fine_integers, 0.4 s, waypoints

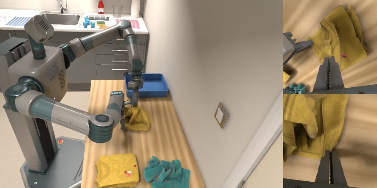R 526 7 797, 17 5 -98, 28 -96 0, 4. L 575 112 917, 9 -29 -95, 33 91 -25, 3. Base. Camera 704 -914 1798, -7 79 -61, 98 16 8
52573,709,79725,-30760,-4421,-2731,395,57530,11203,91701,4836,29385,-4205,324,0,0,0

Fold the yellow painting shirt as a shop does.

52957,288,81956,-30597,-5801,-2691,369,57655,11792,92421,5484,29350,-3962,0,0,2,1
